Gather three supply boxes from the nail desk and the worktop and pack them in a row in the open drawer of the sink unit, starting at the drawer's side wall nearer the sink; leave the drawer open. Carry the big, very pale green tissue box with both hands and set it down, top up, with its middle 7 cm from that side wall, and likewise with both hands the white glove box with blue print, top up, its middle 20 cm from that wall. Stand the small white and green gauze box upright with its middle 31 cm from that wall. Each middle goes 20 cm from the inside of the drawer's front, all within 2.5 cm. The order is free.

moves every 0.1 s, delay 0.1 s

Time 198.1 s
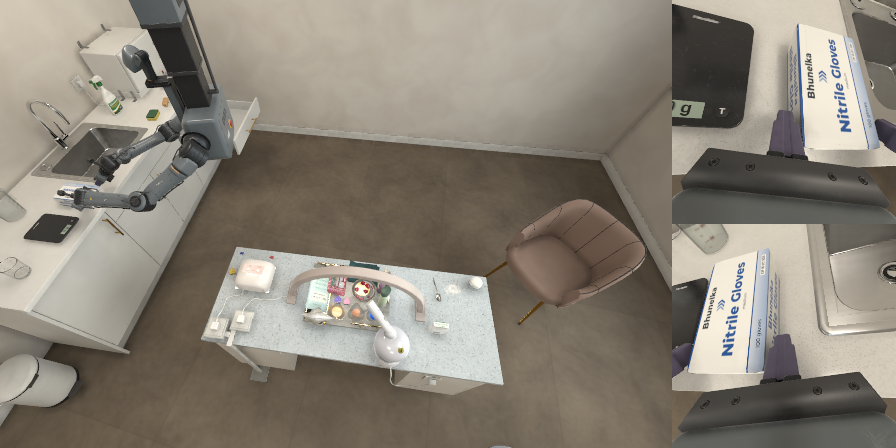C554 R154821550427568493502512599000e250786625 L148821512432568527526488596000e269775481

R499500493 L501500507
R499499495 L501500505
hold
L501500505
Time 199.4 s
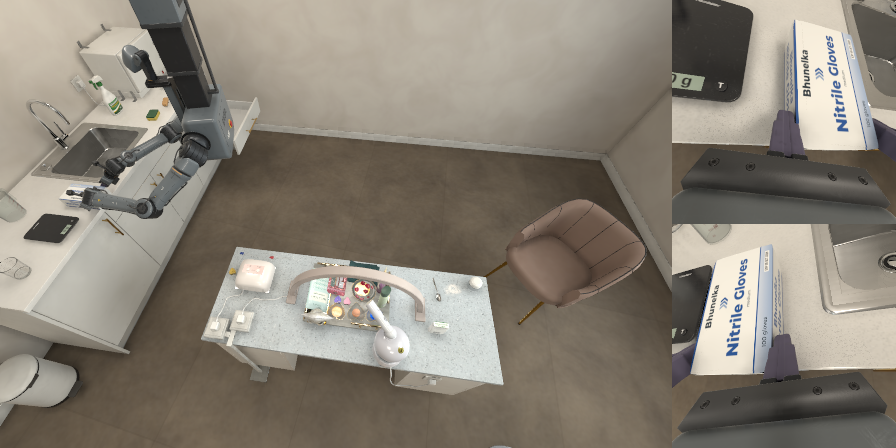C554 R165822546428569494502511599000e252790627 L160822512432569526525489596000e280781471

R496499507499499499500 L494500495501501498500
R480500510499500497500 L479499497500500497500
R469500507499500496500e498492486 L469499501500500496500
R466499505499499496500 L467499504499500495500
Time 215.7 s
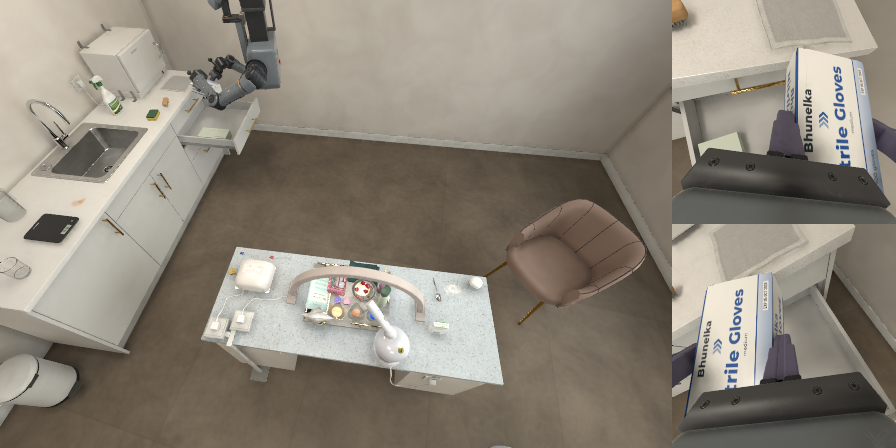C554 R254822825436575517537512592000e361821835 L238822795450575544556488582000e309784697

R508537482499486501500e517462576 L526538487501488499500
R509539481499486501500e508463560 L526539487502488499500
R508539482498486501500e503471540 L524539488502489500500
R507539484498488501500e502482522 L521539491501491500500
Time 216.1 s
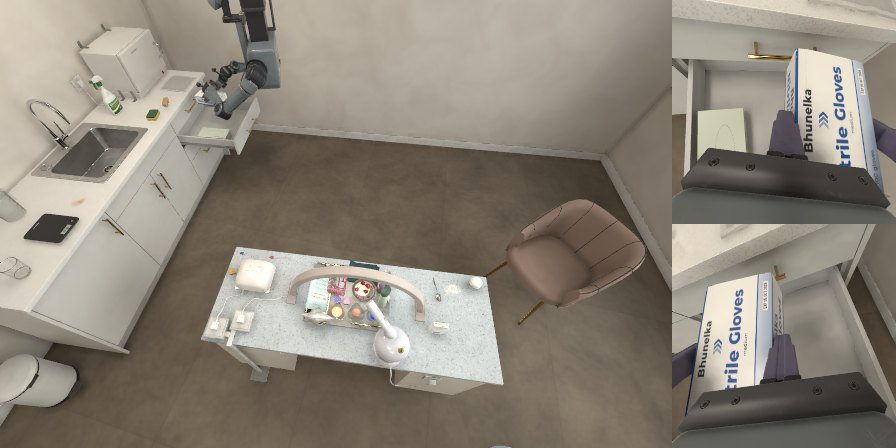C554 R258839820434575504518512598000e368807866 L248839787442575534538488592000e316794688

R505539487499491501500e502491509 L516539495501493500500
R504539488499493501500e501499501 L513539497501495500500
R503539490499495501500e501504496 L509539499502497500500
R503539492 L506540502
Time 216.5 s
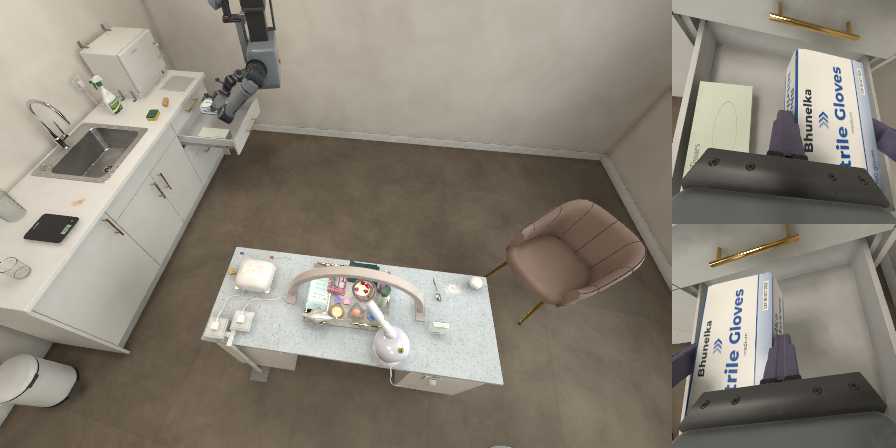C554 R260857816434575494506512599000e368803872 L254857782438574526527489596000e320798686

R502539493499498500500 L505539503501499499500
R501539494499498500500 L505539504
R501537494 L504538504
R502534494 L504535504
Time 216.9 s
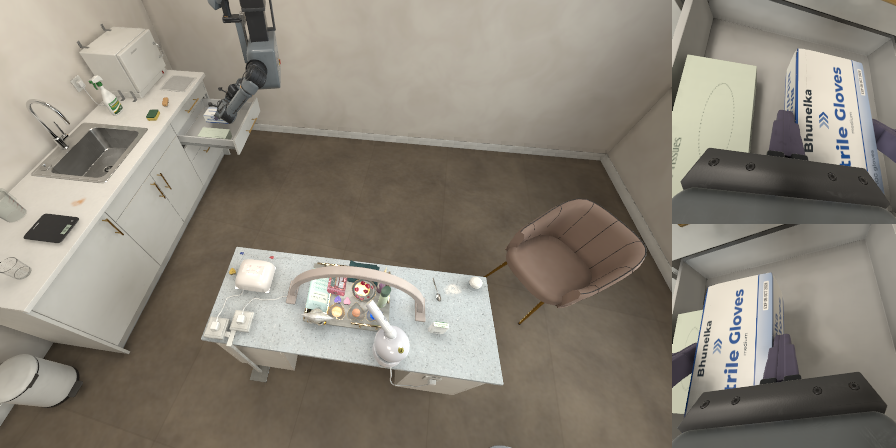C554 R260875815434575493503512599000e367806868 L255875781438575525524488596000e322800690

R502529494499498501500e500509486 L504529504
R501523494 L504523505
R500517495 L503517505502500500500
R500513495 L503514505
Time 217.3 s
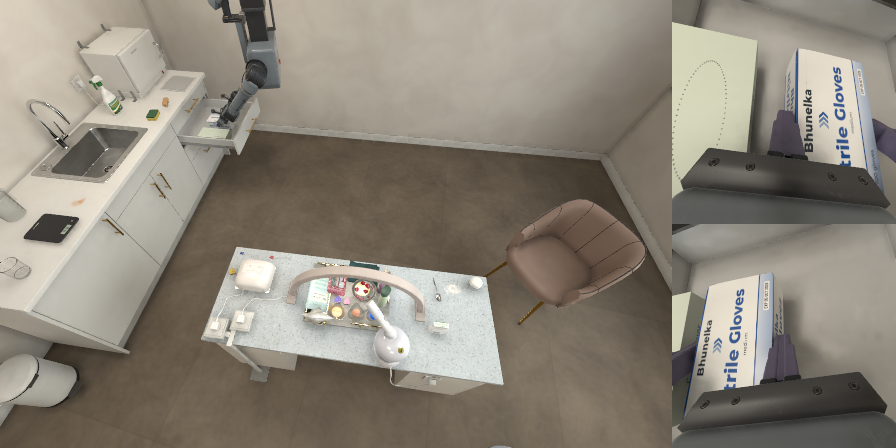C554 R261890814434574492502512599000e366811861 L256890780438575525524488596000e325803698

R500508495 L502509505
R501505495 L502505505
R500502495 L502502504
R501501497 L502501502
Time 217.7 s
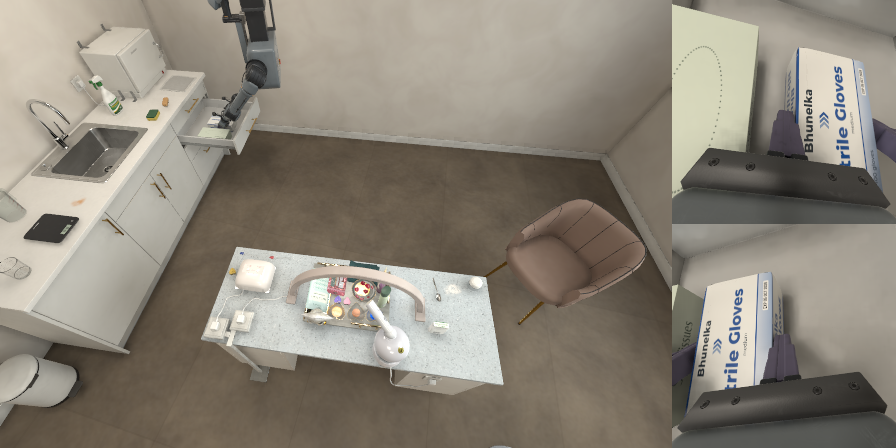C554 R261894815433574492502512599000e366811860 L256893780438574525524488596000e326803700

R501501499 L502498499
R502500501 L501492496
L501481496
R500499500 L500473496
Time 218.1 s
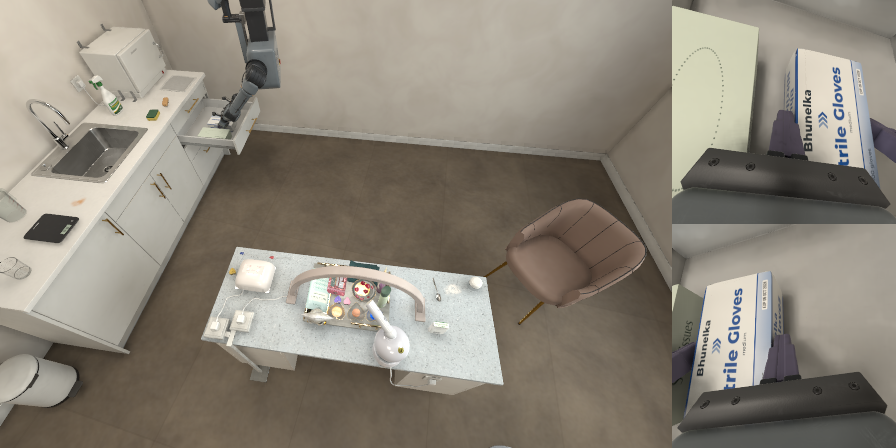C554 R261894815433574491502513599000e366811861 L256892780438574526525487596000e325803697

R499499497 L499471496
R499500493 L499475494
R498500487 L499479492
R498500482 L499483489e500499484
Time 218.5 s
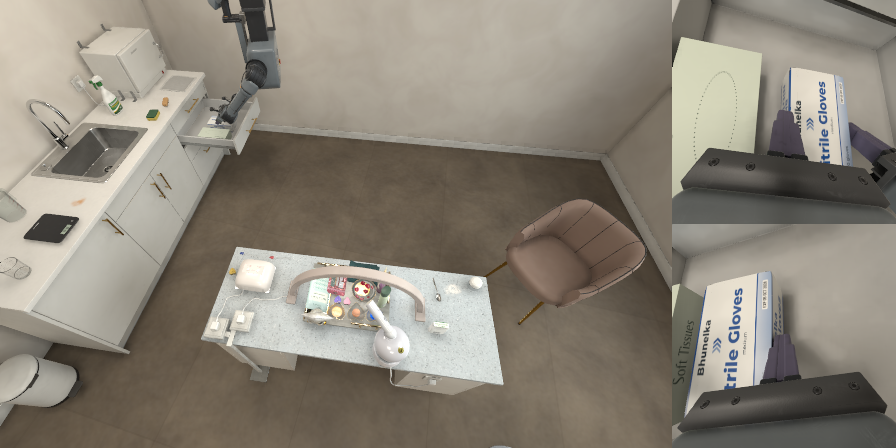C554 R261894814433574492502513599000e366812859 L256879778438574526525487596000e322800687

R498500481 L498485488
R498500482 L498486488
R498500486 L498488492
R498500490 L499492494
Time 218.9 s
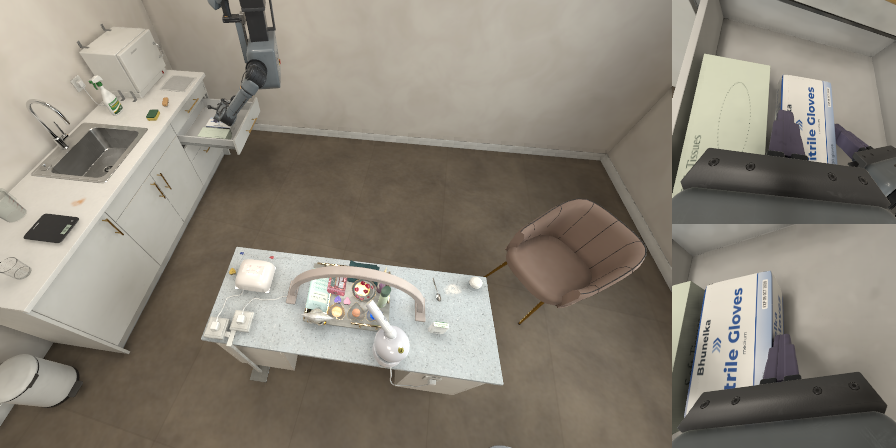C554 R260894807433574492502513599000e364813856 L255873773438574526524487596000e323799681

R500500494
hold
L500500500
R500500500
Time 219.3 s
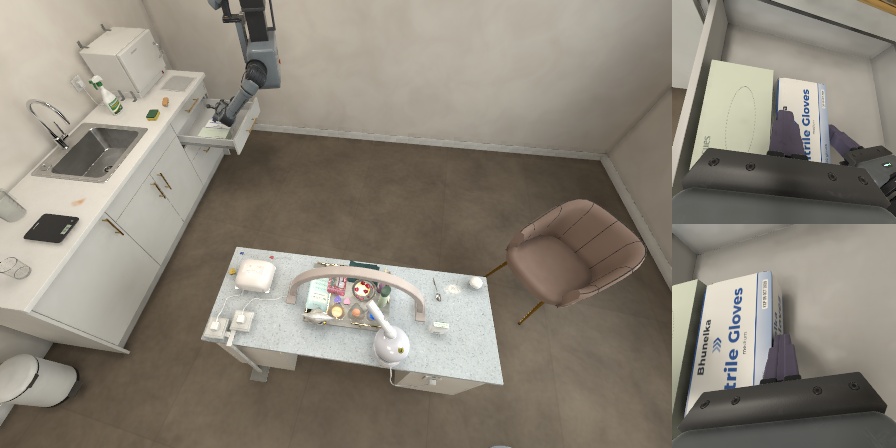C554 R259894804433574491502513599000e364814855 L255871772438574526524487596000e322799679

hold
R500499501 L500498497
R500499503 L499496494
R501497505 L498493490
R501494506 L498491487
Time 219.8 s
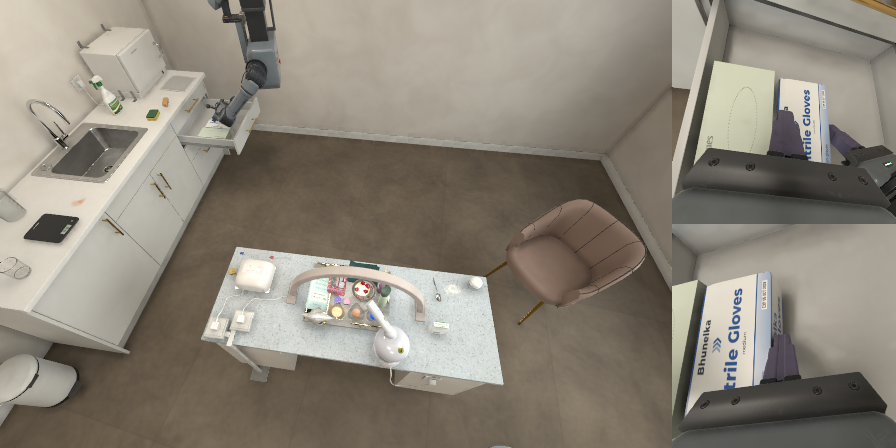C554 R259893805433574491502513599000e364814856 L255869770438574526524487596000e322798677

R502482505 L500491488
R503469504e508492514 L502492492
R504459505e509490517 L503492496
R505454504e507488519 L503492497500500500540
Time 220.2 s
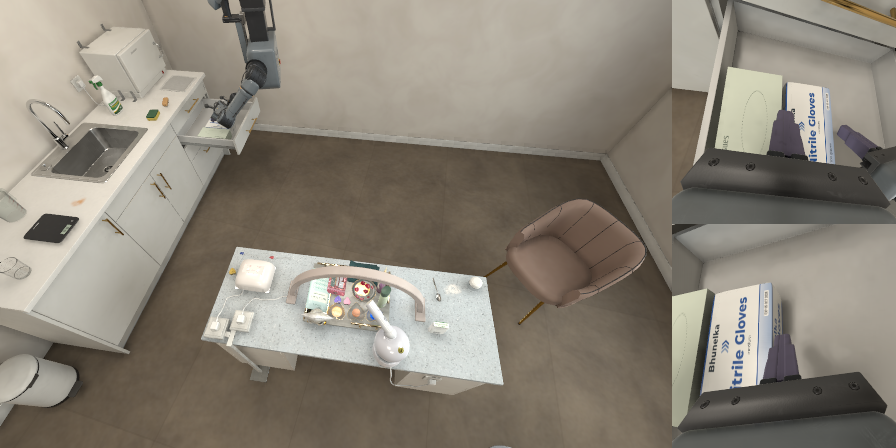C554 R261883807433574491502513599000e367810862 L255865765438574526524487596000e323797672

R504455502e505488516 L501493491499499500540
R502460499500499499500e502491512 L499492484499498500540
R502467496e500494508 L496491474499497499540
R501473494500498499500e499497504 L493490464499496499540
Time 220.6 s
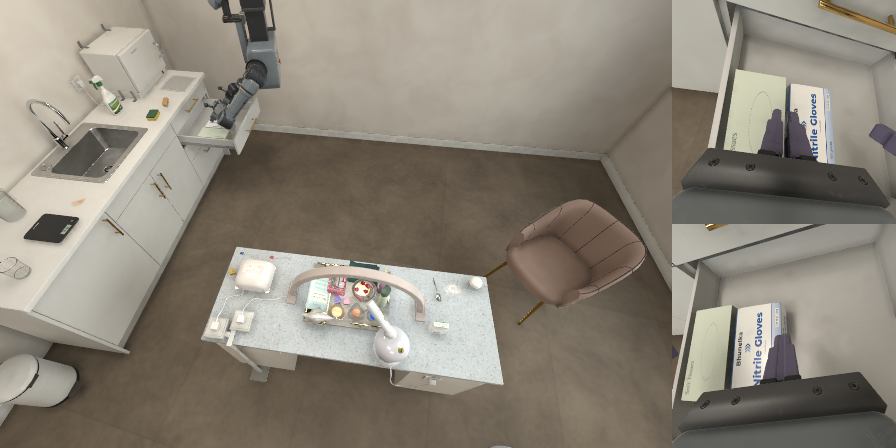C554 R262866808434575491501513599000e369806867 L255862762438575525523487596017e324797668

R501478492500497499500 L490489457499496499540
R500482491501497498500 L488489451498495499540
R499484491501497498500 L487488449498494498533
R499484490500497498500 L487488449498495498500
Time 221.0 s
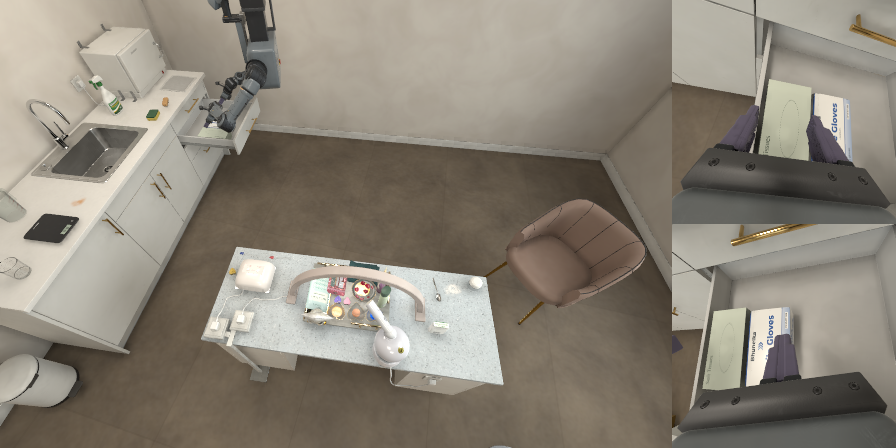C554 R263855805436576489498512599000e368806868 L251857743438576519516489598075e327794657

R501485490500497498500 L487488450498495499500
R501485490500497498500 L488488449498494499500
R500484491500497498500 L488488449498494498500
R500484491500497498500e495512481 L487488449498494498500
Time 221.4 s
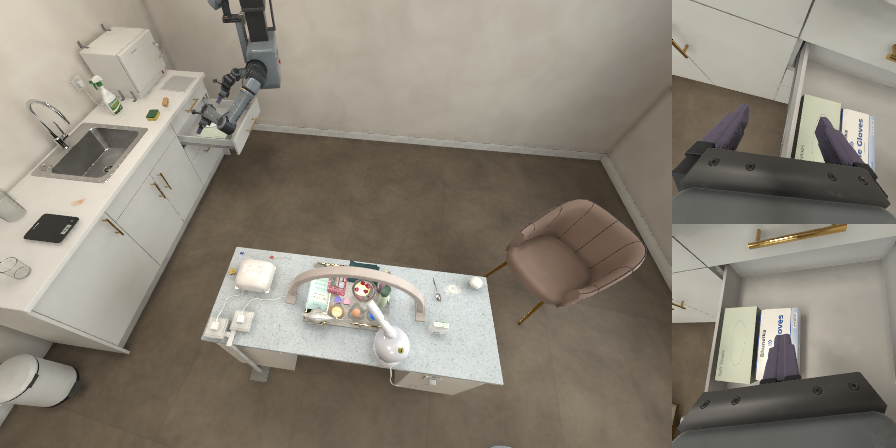C554 R263847800439578486493512599000e365809863 L245851717438578510507492599093e332787643

R500484490500497498500e493514477 L487488449498495498500
R500485490501497498500e490515474 L488488449498495499500
R500485491501497498500e486515470 L487488449498494499500
R501484491500497498500e481514468 L487489449498494498500
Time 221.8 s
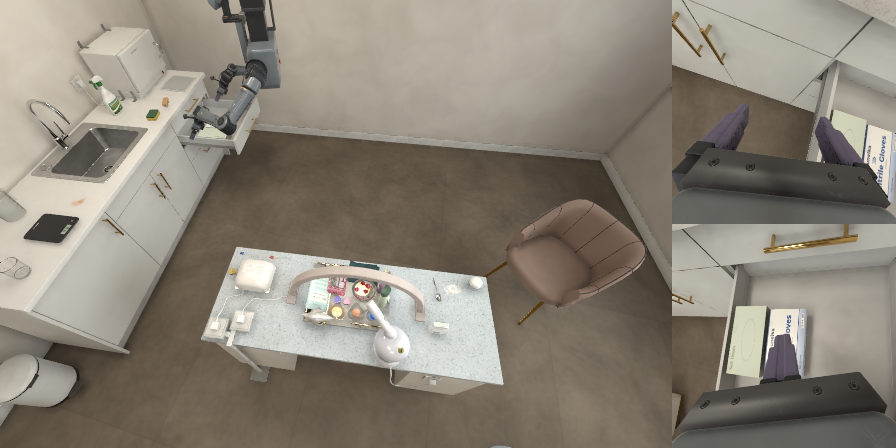C554 R263841796441579484489512599000e362814855 L240846697440580504499494600093e335783637

R500484490500497498500e472507477 L488488450498495498500
R499484489501496499500e454484515 L488488452498495499500
R499484490501496498500e440460548 L488489452498494499500
R500486495501497497500e441449550 L488489453498494499500
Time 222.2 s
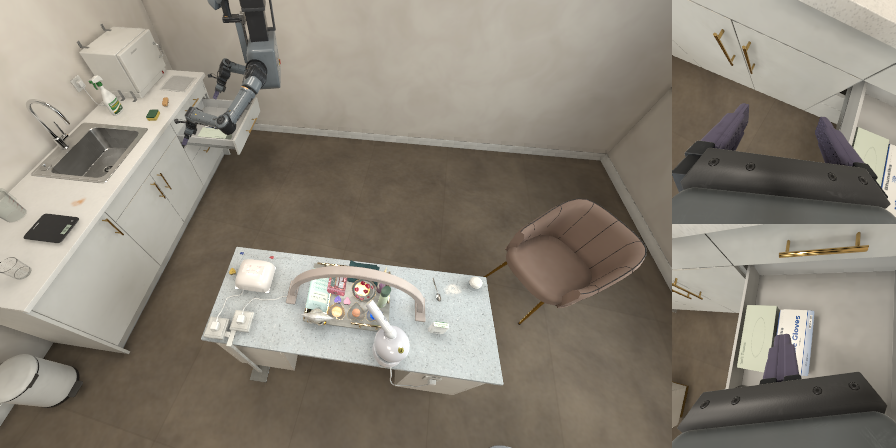C554 R263833791443580481484512598000e349814850 L235841675441581497491497600093e337777631

R501490497e458458533 L490490461498496499500
R503494496500499498500e474472518 L495494471499497499500
Re486485508 L498496485
R501499500500499499500 L499498496
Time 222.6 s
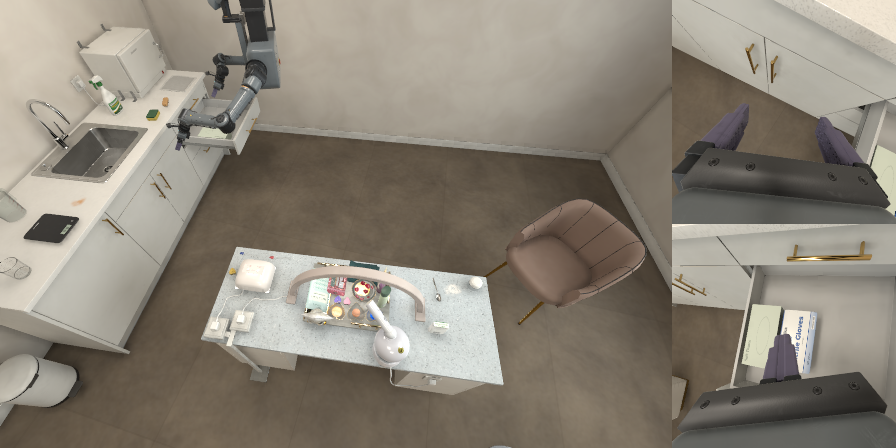C554 R263828789446582480482511598000e329796866 L231837657443582491484500599093e338772628

hold
hold
hold
L500501500 B500502502
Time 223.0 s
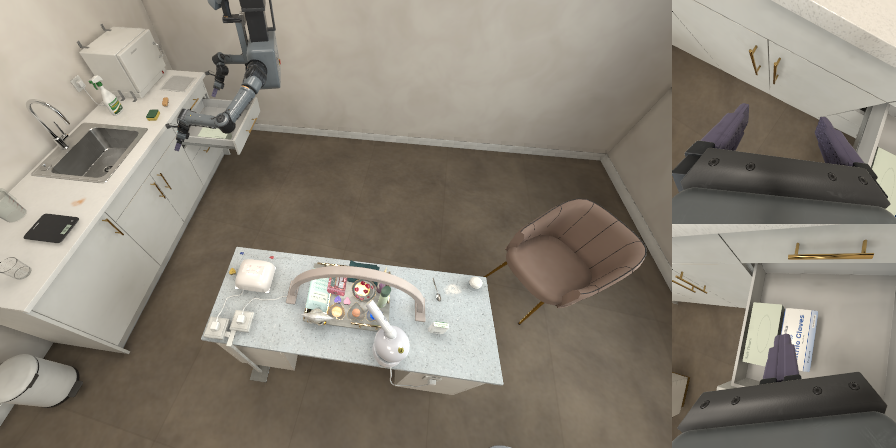C554 R264828789446582480481512598000e329796866 L231837656443582491484500599093e338772628

B501506506
B503510511
B505515516
B506520520
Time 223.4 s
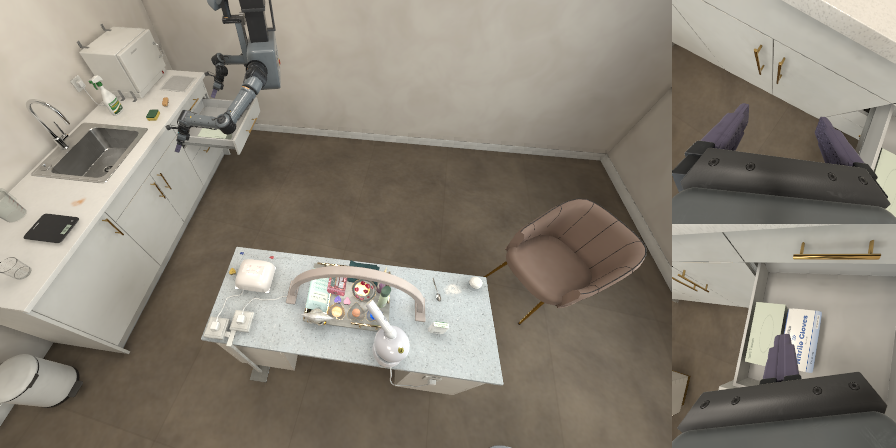C554 R263828785447582479479512597000e326796863 L232837652443582490482500598093e340773625

B507524525
B508529530
B509533534
B510537538
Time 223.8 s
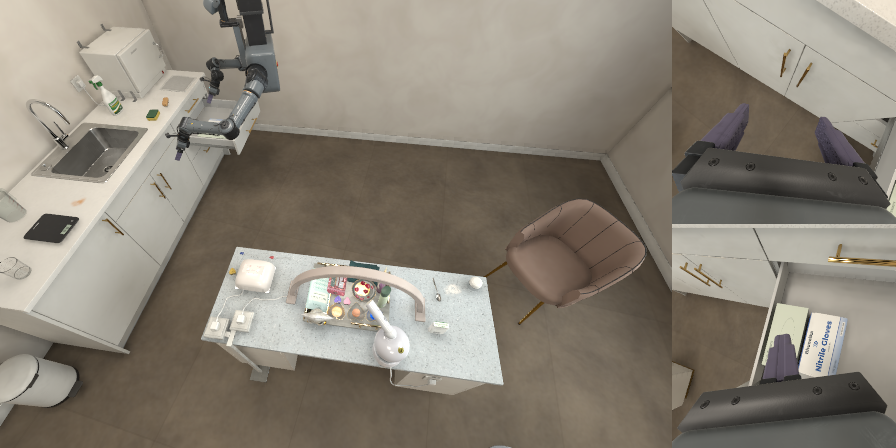C554 R259828765449582475472512595000e317796847 L239837630444582486474500597093e348773611

B510541543
B511544547
B512548550
R500500499 B513552553
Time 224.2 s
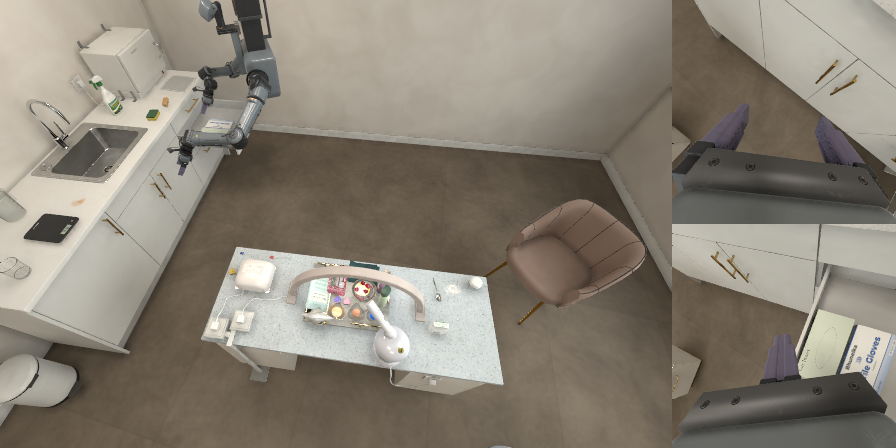C554 R257828725453582468458512590000e300796810 L257837588447582477460500592093e371773583

B514555557
B514557560
L501500500500500499500 B515560563
B515563565
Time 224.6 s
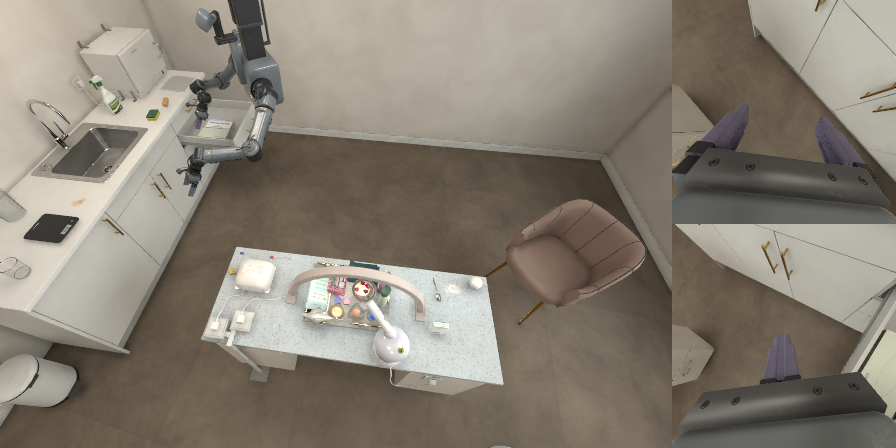C554 R262828676459582460443512581000e288796767 L287837542452582468444500583093e400773557

B515565567
B516567569
B516568570
B516569572
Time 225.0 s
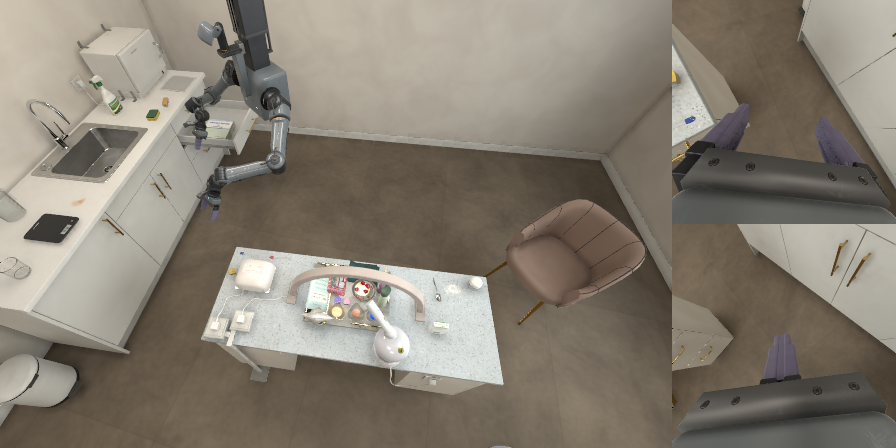C554 R279828622469582452427512567000e286796716 L331837496460582459428500570093e439772535

B516570573
B516571573
B516571573
B517571574
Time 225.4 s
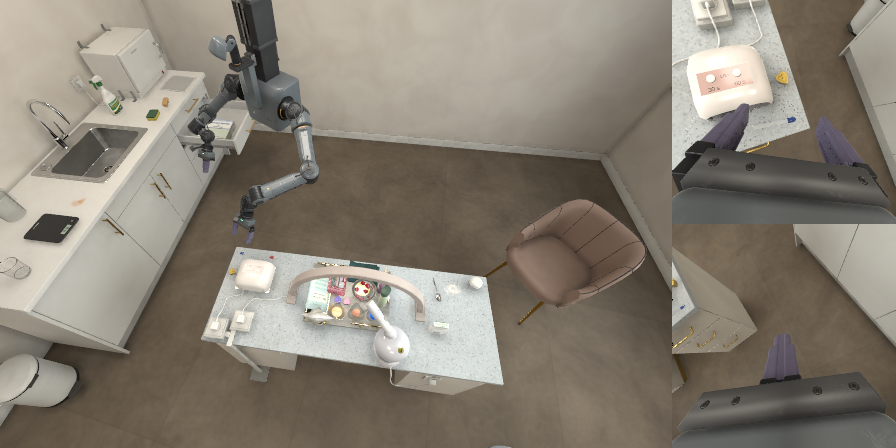C554 R305828576479582447415512551000e292796676 L381837463469582452416500554093e474772523

B517571573
B516570572
B516569571
B516567570
